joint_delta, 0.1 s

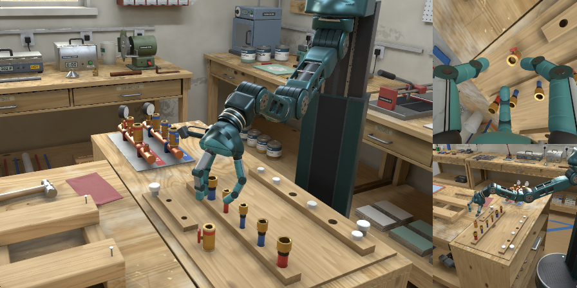R joints 2 62 51 -7 -52 -170, 799 -31 148, 36 -2 -93, -92 16 -36, 57, tips 0 -37 152, 32 18 152, -32 18 152. Torso joints 625. Base. Camera 1511 379 594, -81 -46 -37, -50 87 3

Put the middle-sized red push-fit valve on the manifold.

R498479486497535505501i500500500m500500500 B500500500
